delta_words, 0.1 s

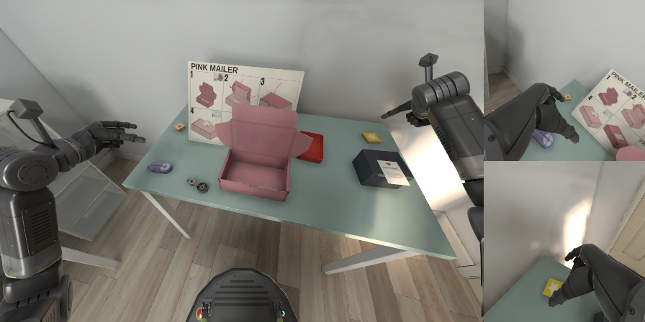R 563 342 491, -1 82 57, 100 0 2, 57, tips 15 -3 125, 15 94 126, 6 44 74, -10 40 66, -21 39 60. L -307 306 358, 72 45 53, 63 -8 -78, 49, tips 15 -2 126, 15 -88 126, 6 -43 74, -10 -40 66, -21 -39 60. Base. Head 0 42. Camera 1270, 0 77 64, 100 0 0

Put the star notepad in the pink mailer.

R down 18 open 1t500499500i500499500m500500500r500500501l501500500 L left 3 down 27 away 57 tipnear 4 ccw 2 tipleft 6 close 2t500499499i500502500m500500501r500500500l500500500 B500500500
